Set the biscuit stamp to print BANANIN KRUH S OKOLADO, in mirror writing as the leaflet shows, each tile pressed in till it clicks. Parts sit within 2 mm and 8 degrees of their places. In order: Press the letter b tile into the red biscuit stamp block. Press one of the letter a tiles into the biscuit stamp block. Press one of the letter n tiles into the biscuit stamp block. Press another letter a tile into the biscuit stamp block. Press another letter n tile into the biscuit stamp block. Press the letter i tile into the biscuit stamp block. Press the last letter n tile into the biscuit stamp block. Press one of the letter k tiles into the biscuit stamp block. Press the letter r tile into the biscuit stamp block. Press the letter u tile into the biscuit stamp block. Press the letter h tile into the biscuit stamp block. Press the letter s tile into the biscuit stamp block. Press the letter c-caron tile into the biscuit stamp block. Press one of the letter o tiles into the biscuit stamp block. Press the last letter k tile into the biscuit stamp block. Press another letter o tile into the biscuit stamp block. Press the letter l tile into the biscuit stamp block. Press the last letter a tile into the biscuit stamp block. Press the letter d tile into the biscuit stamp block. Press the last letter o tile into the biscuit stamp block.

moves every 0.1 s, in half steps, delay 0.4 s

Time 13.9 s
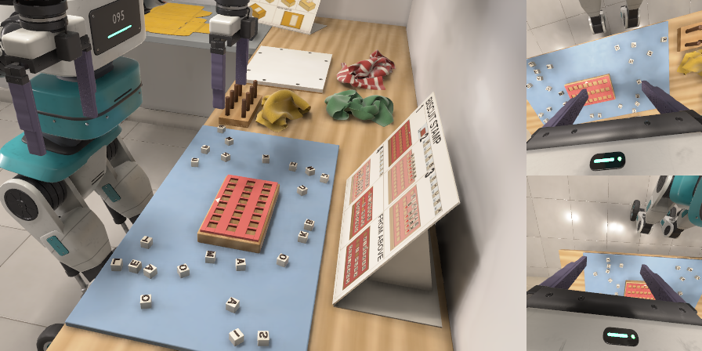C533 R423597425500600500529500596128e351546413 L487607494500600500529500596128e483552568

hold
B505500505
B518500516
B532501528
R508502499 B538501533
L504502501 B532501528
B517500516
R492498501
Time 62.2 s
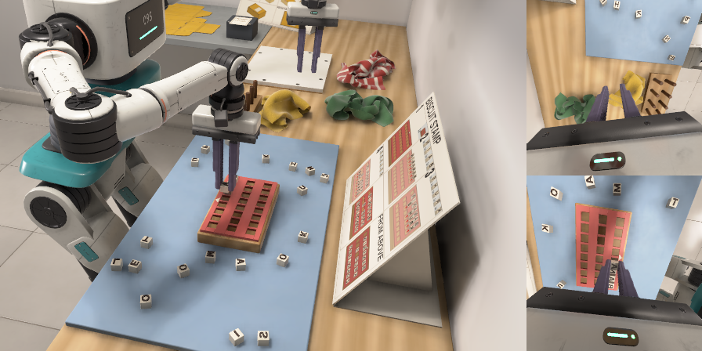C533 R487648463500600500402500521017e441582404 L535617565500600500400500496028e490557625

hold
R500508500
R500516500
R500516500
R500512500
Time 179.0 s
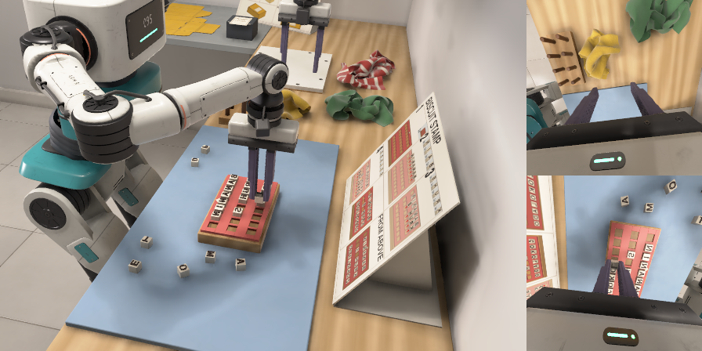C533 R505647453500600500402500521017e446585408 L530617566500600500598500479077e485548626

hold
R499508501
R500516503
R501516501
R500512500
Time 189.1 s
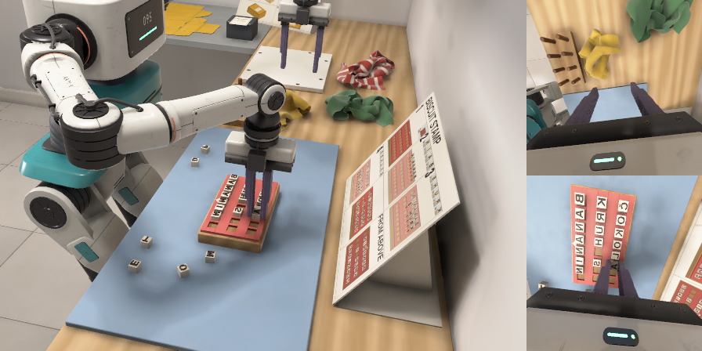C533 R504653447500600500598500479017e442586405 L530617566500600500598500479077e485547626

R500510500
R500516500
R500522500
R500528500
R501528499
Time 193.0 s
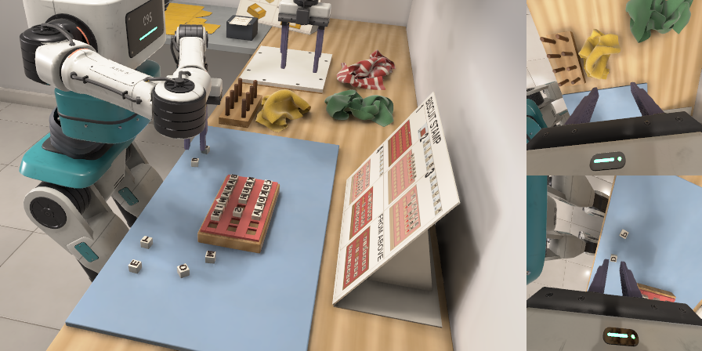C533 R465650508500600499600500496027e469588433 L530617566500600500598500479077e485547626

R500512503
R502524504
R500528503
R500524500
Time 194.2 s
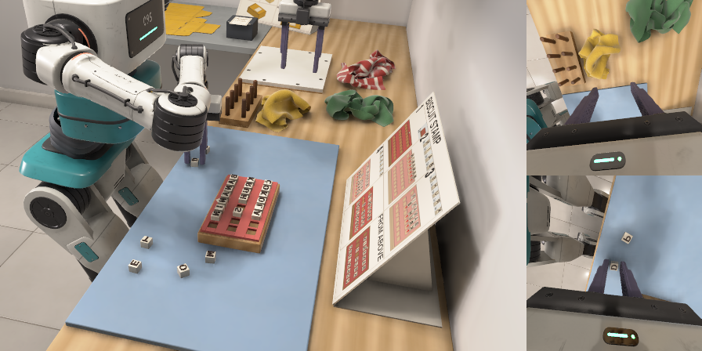C533 R465660509500600500600500496027e468593434 L530617566500600500598500479077e485547626

hold
hold
hold
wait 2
R500480500
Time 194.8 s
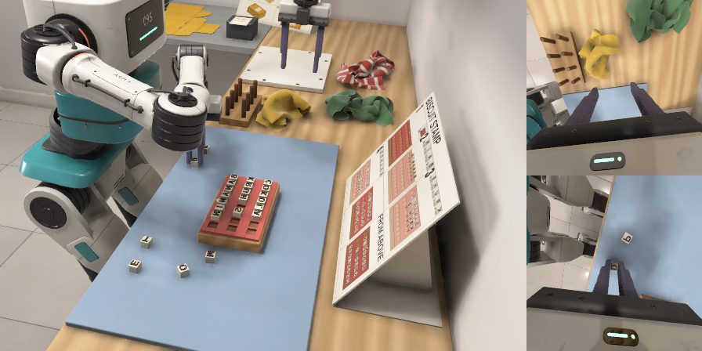C533 R465660509500600500600500496017e468593434 L530617566500600500598500479077e485547626

R501460499500502500500
R502450494500508500500
R506446487500516500500
R513452477500532500500
R519464466500550500500
R526482456499564501500
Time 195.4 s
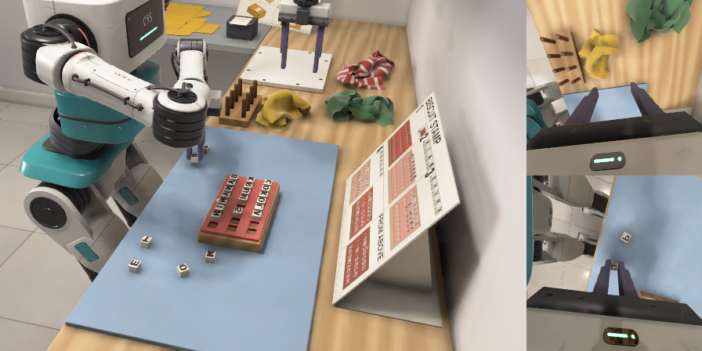C533 R465654508500600500600500495017e469589433 L530617566500600500598500479077e485547626

R531494447499574501500e468486455
R531500444500578500500e462494453
R531500444499578499500e463498457
R531500444499578499500
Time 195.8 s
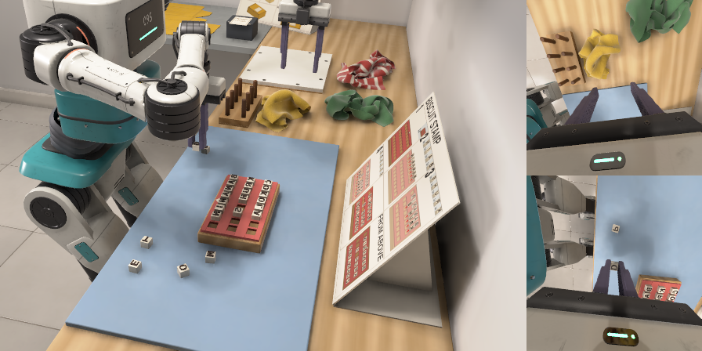C533 R468644502500600500594500465017e465585426 L530617566500600500598500479077e485547626

R532500446500578500500
R531500444500578500500
R531502444499578499500
R532500446499578499500
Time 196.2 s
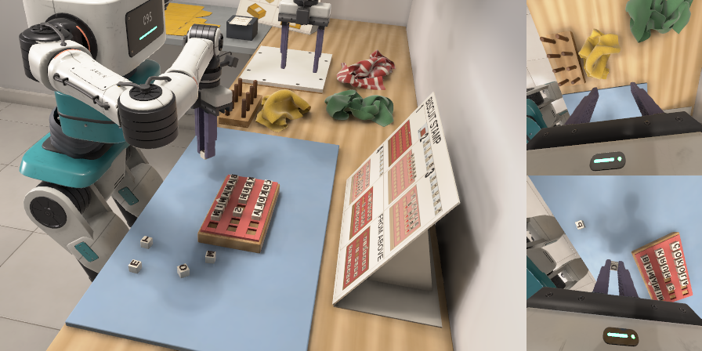C533 R475644490500600500557500418017e456584416 L530617566500600500598500479077e485547626

R532500446500578500500
R531500444500578500500
R531500444499576499500e475494483
R531500444499576499500e476488484
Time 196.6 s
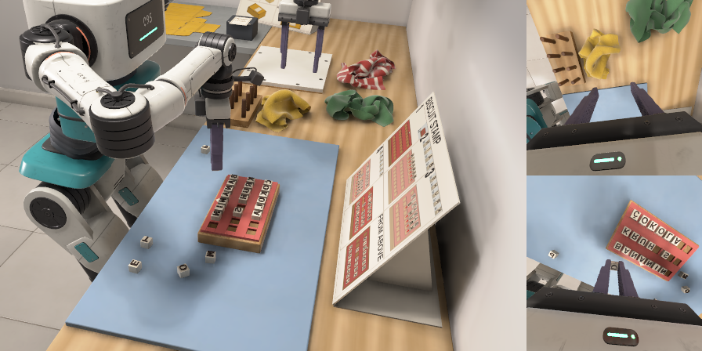C533 R482644477500600500499500400017e449584410 L530617566500600500598500479077e485547626

R532500446500578500500e481494488
R532500446500578500500
R531500444499578499500
R531500444499578499500
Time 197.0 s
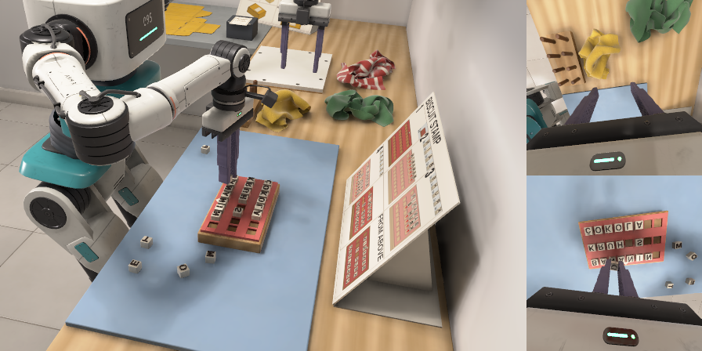C533 R489644465500600500443500418017e442583405 L530617566500600500598500479077e485547626

R529500446500576500500
R526500453500568500500
R522500460497556500500
R515500474497538500500
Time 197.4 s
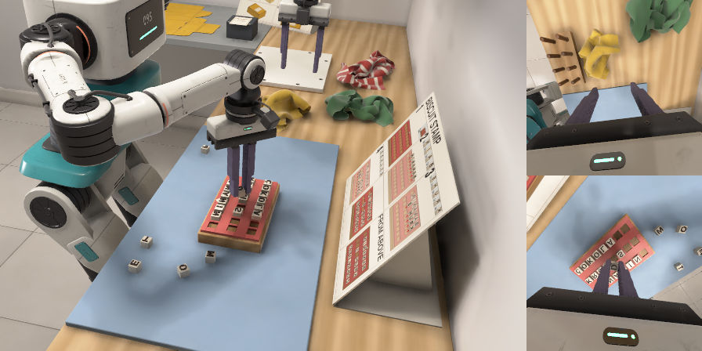C533 R496644452500600500406500466017e439583403 L530617566500600500598500479077e485547626

R510502485500522500500
R504510493
R501520499500502500500
R500520500
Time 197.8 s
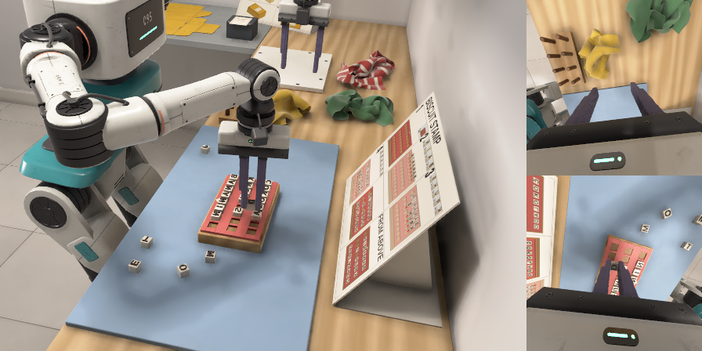C533 R502644443500600500401500514017e439583403 L530617566500600500598500479077e485547626

R500512500
R500506500
hold
hold
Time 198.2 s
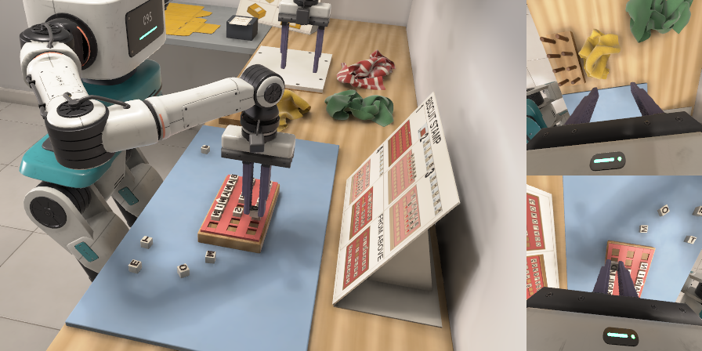C533 R503647441500600500402500521017e439585403 L530617566500600500598500479077e485547626

hold
R499508499
R500516497
R500516497
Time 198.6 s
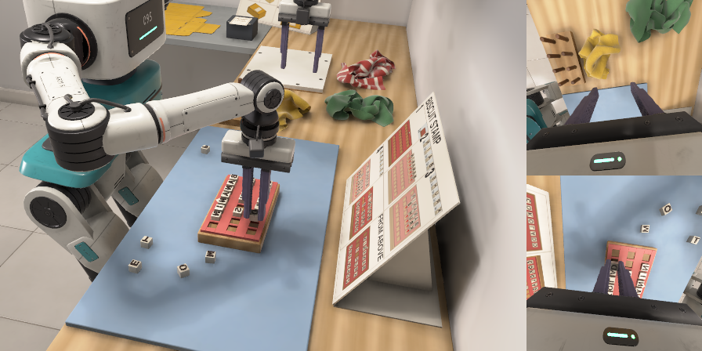C533 R503648441500600500402500521017e438585403 L530617566500600500598500479077e485547626

R500512500
R500508500
R500508500
hold
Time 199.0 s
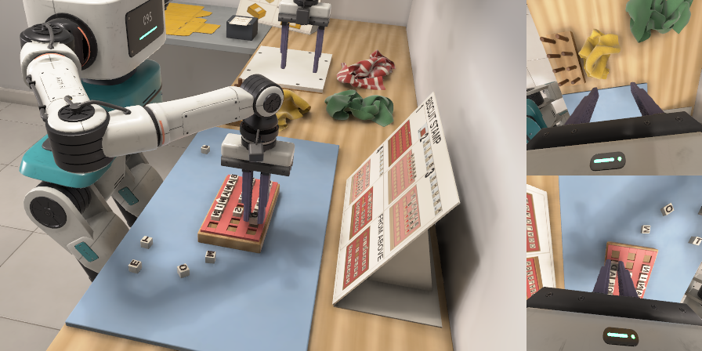C533 R503651441500600500402500521017e438586403 L530617566500600500598500479077e485547626

hold
hold
R500508500
R500518500
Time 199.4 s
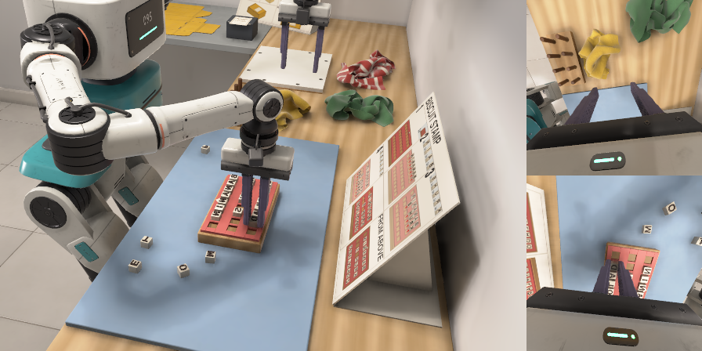C533 R503653441500600500402500521017e438587403 L530617566500600500598500479077e485547626

R500522500
R500528500
hold
hold
R499514499
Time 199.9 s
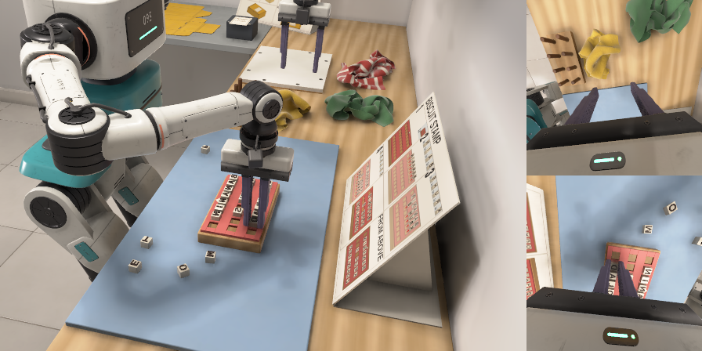C533 R503653441500600500402500521017e438587403 L530616566500600500598500479077e485547626

R499504499500500500510
R500502500
R500500500
hold
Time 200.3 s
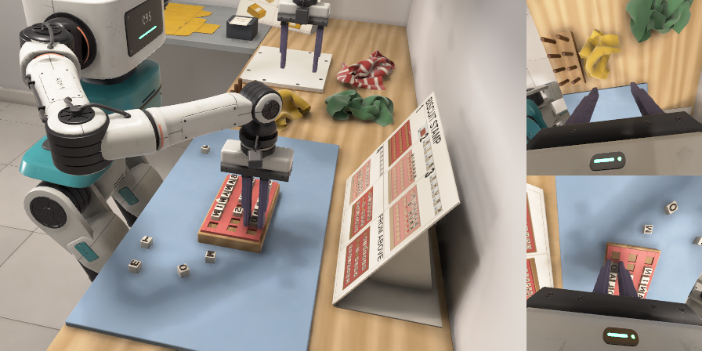C533 R503653441500600500402500521017e438587403 L530617566500600500598500479077e485547626

R500500500
hold
hold
R500480500
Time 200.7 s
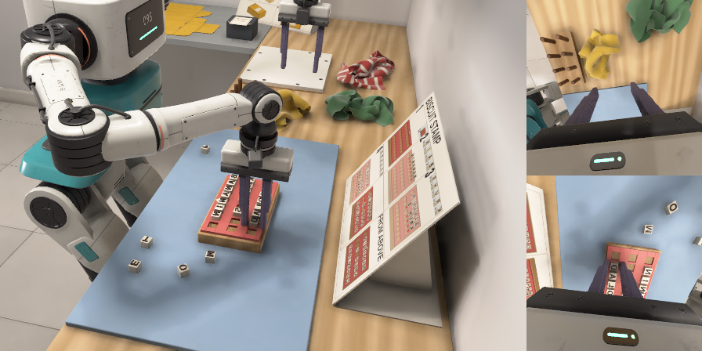C533 R503653441500600500402500521027e438587403 L530617566500600500598500479077e485547626

R499464499e503478500
R493468493500496500500e496478496
R484480485500490500500e480492490
R469490472500480500500
R452498458500470500500
R439502446500460500500
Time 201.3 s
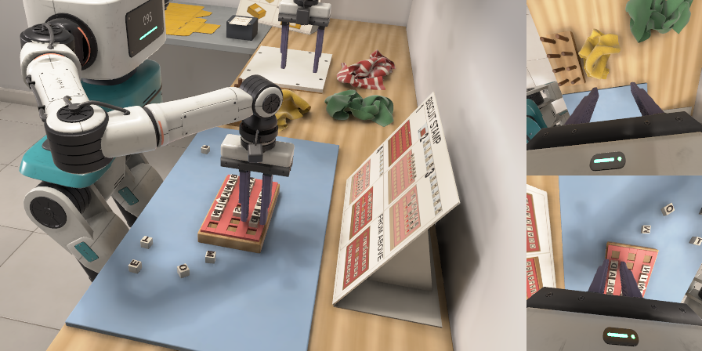C533 R502648441500600500402500520027e437584402 L530617566500600500598500479077e485547626

R430500438500452503500
R425500434500450503500
R427502435500452500500
R436500443500458500500
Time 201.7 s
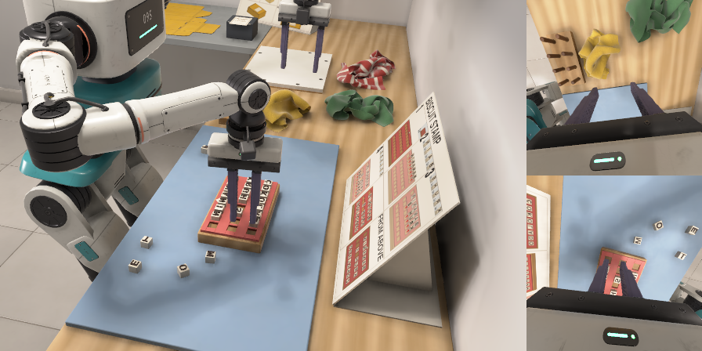C533 R494647433501600500400501502027e425583397 L530617566500600500598500479077e485546626

R448502454499466501500
R464514468499476501500
R479524479501486501500
R491528489500494500500
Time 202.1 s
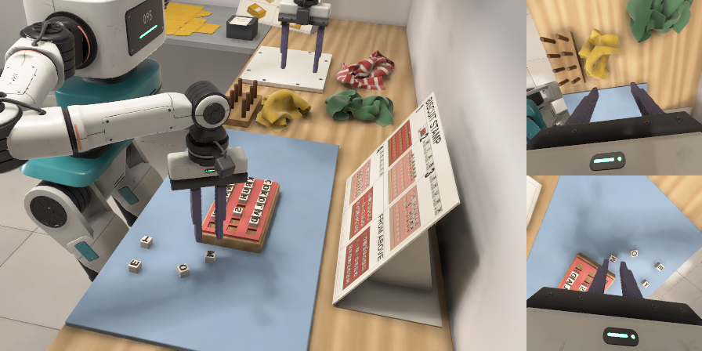C533 R478647419501600500406501465027e404581394 L530617566500600500598500479077e485546626

R497526497
R499514501
hold
hold
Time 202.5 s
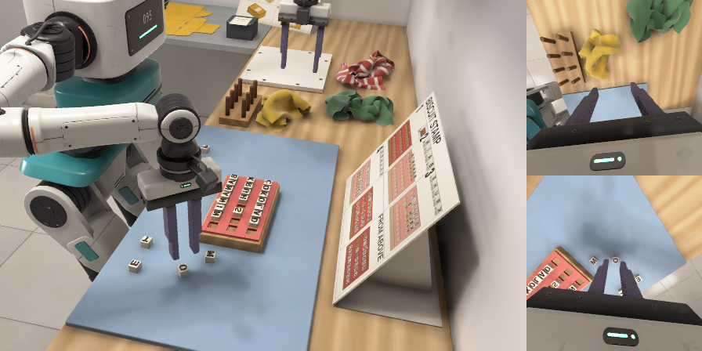C533 R471650412500600500413501451027e398581394 L530617566500600500598500479077e485546626

R501514501500498500500
R501526501
R499528501
R499522501
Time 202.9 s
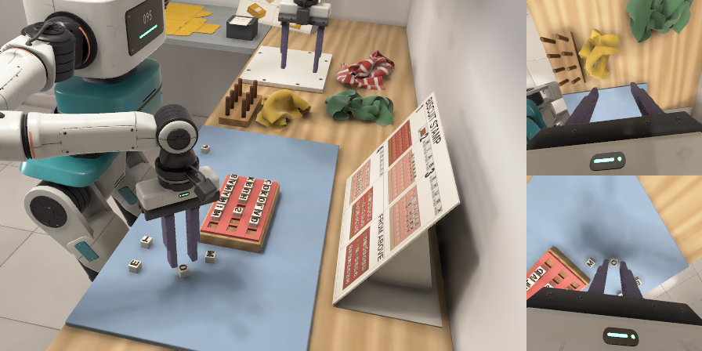C533 R471653412501600500413500451027e398581394 L530617566500600500598500479077e485546626

R500516500
R501510499
hold
hold
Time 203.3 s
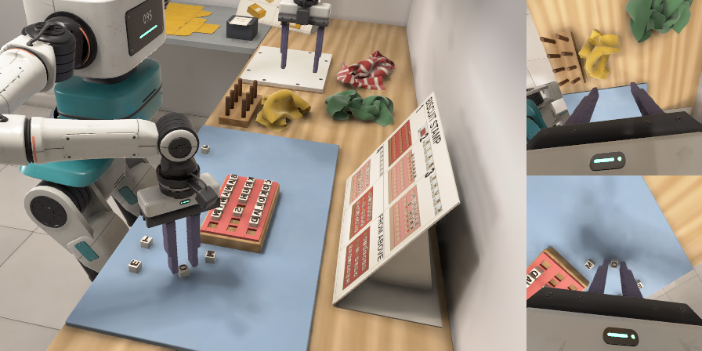C533 R471658412500600500414500450027e398582394 L530617566500600500598500479077e485546626

R500500500500500500473
hold
hold
hold
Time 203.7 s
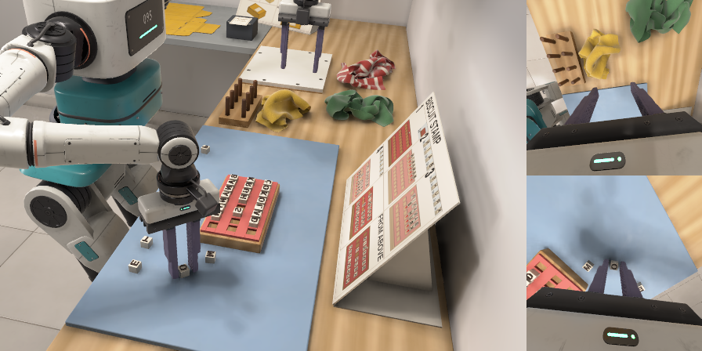C533 R471660412500600500414500450027e398582394 L530617566500600500598500479077e485546626

hold
hold
hold
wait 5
R500480500
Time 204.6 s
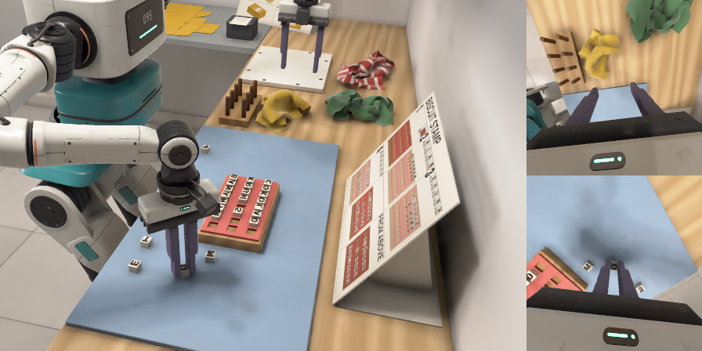C533 R471660412500600500414500450017e398582394 L530617566500600500598500479077e485546626

R501460501
R506450505500504500500
R513446512501510501500
R531452522501520501500
R547464534499532501500
R561480543499540501500
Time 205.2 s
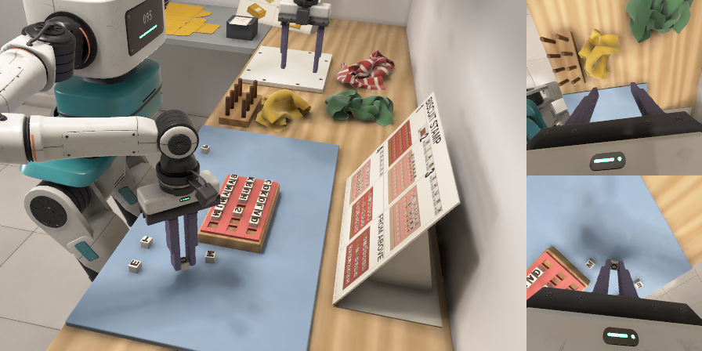C533 R471652413501600500413501451017e398581394 L530617566500600500598500479077e485546626

R568494550500546500500e583504509
R573500554501550499500e587500516
R571500552499550499500
R561500546499542499500
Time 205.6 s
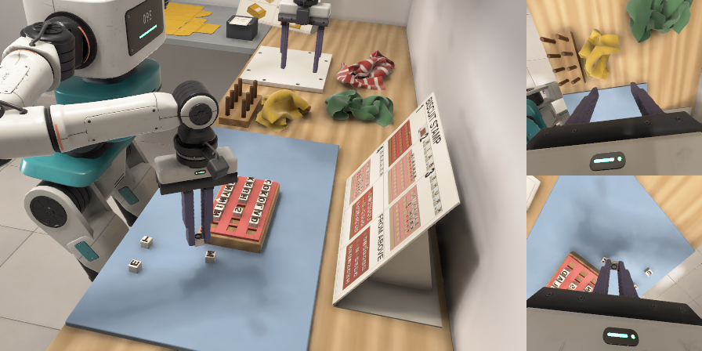C533 R481644420500600500404500472017e411582394 L530617566500600500598500479077e485546626

R550500537501534499500
R536500526501524499500
R521504516499516499500
R510512506
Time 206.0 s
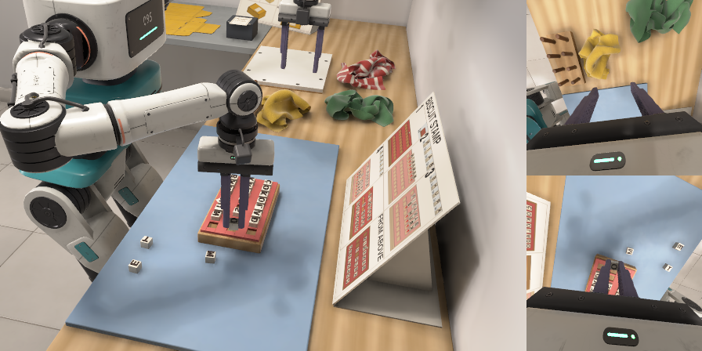C533 R496644431499600500400499508017e429583399 L530617566500600500598500479077e485547626

R501520501
R500518500
R500512500501500499500
R500506500
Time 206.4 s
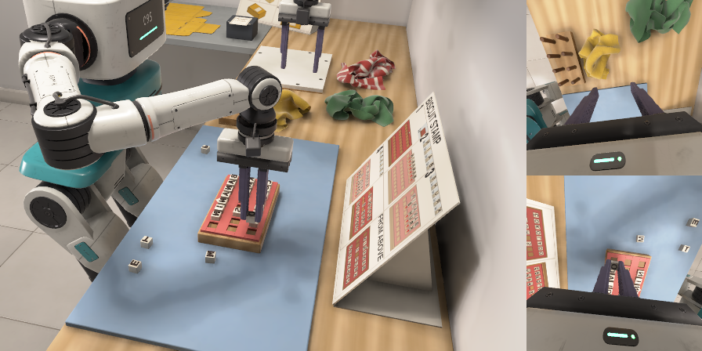C533 R502645435500600499402500521017e435584401 L530617566500600500598500479077e485547626

hold
R500500500
hold
R500502500
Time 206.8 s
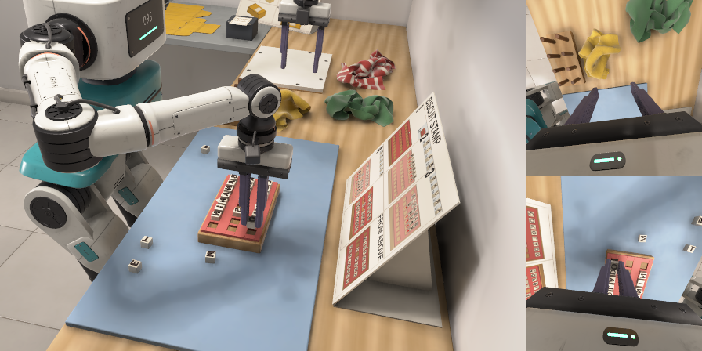C533 R502648435500600500402500521017e435585401 L530617566500600500598500479077e485547626

R500508500
R499516499
R500516500
R500512500
R500510500
R500508500
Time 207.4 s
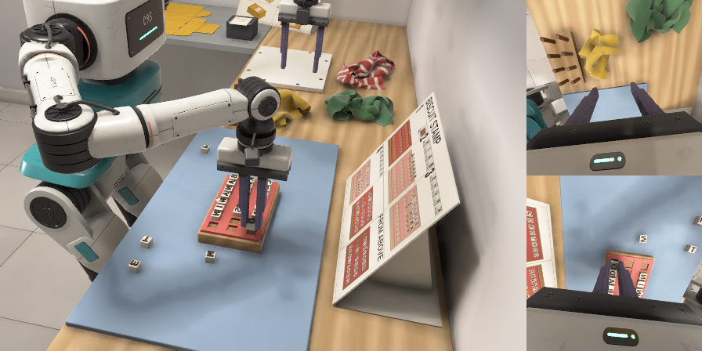C533 R501650435500600500402500521017e434585401 L530617566500600500598500479077e485547626

hold
R500502500
hold
hold
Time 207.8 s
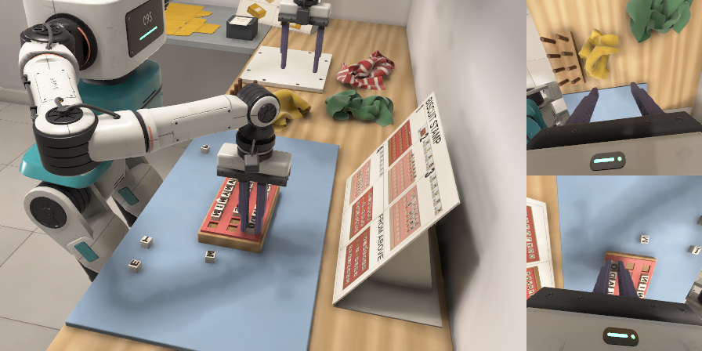C533 R501652435500600500402500521017e434586401 L530617566500600500598500479077e485547626

R500510500
R500518500
R500522500
R500528500500500503500
R499528499
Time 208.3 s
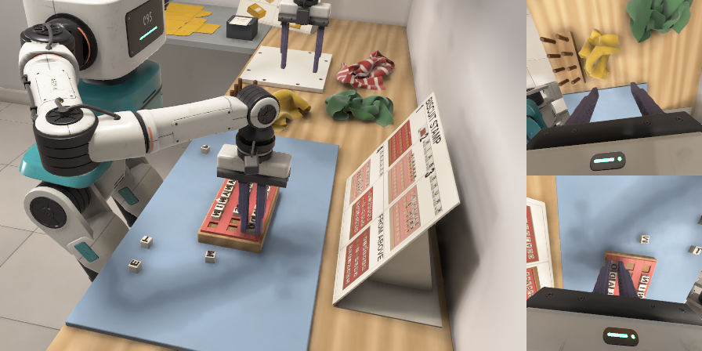C533 R501653435501600500402501521017e434586401 L530617566500600500598500479077e485547626

R499526499
R499516499
R499504499501500501510
R499502499
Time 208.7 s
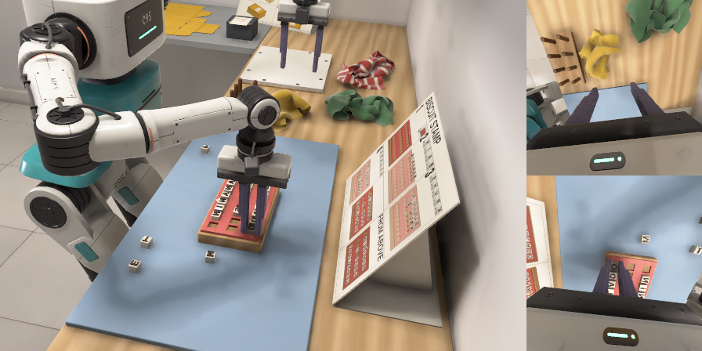C533 R502653435500600500402500521017e435587401 L530617566500600500598500479077e485547626

hold
hold
hold
hold
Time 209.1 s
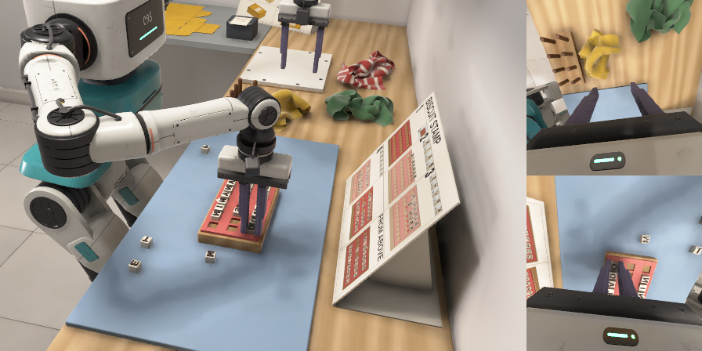C533 R502653435500600500402500521017e435587401 L530617566500600500598500479077e485547626

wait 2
R501480501
R501460501
R499456507
R498464517
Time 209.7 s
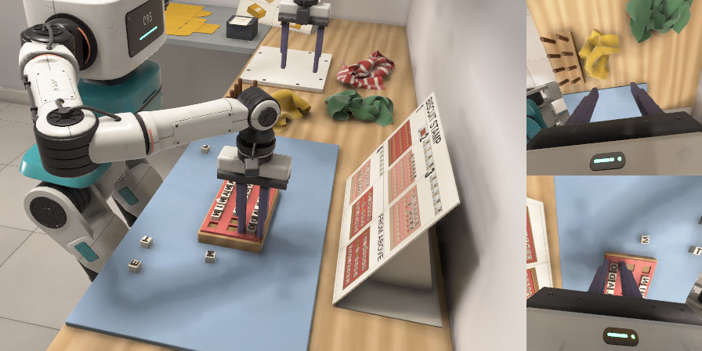C533 R501654435500600500402500521027e434587401 L530617566500600500598500479077e485547626

R499480531
R500490545500500500540e519492509
R498484560500500500540e528488514
R499470571500500500540
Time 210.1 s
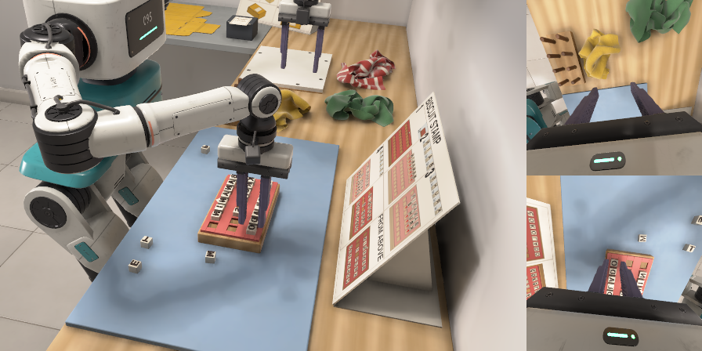C533 R501646436500600500402500521027e435584402 L530617566500600500598500479077e485547626

R499456574500500500540
R499446571500500500527
R498448562
R499456552
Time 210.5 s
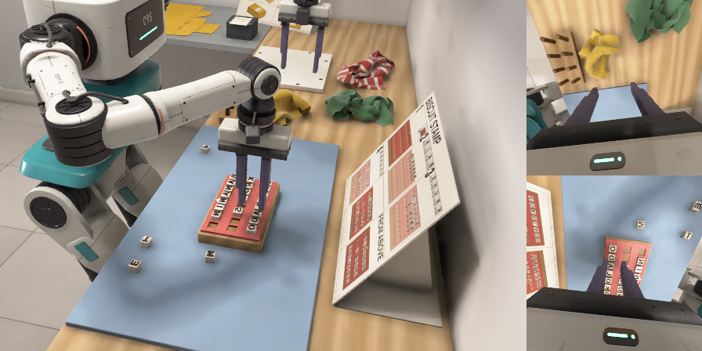C533 R501642448500600500402500521052e441582405 L530617566500600500598500479077e485547626

R499470537
R500482521
R501492508
hold
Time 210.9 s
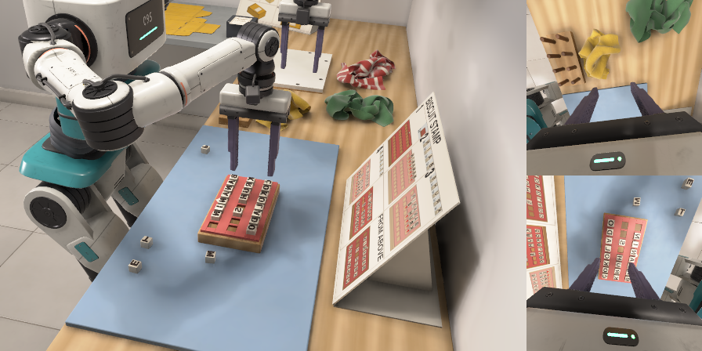C533 R501631463501600500402501521081e450577411 L530617566500600500598500479077e485547626

hold
hold
hold
hold
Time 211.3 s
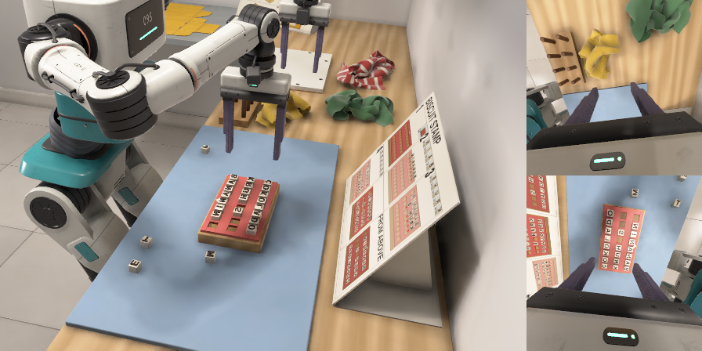C533 R501627467500600500402500521089e452576412 L530617566500600500598500479077e485547626

hold
hold
hold
hold
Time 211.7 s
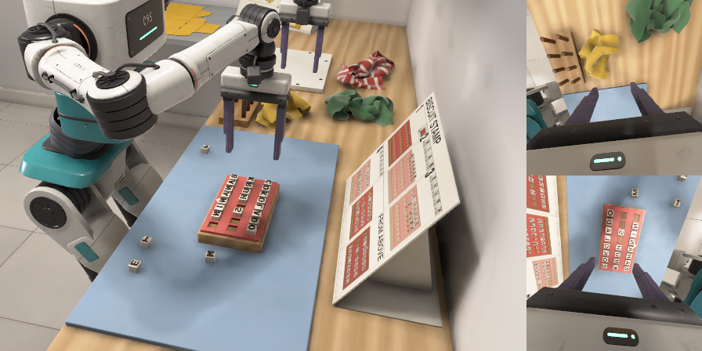C533 R501627467500600500402500521089e452576412 L530617566500600500598500479077e485547626

hold
hold
hold
hold
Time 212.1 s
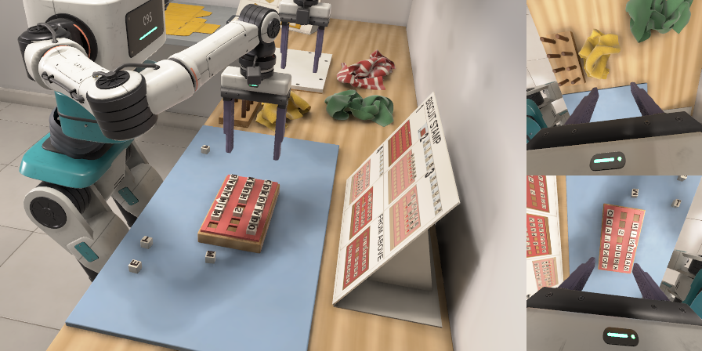C533 R501627467500600500402500521089e452576412 L530617566500600500598500479077e485547626

done
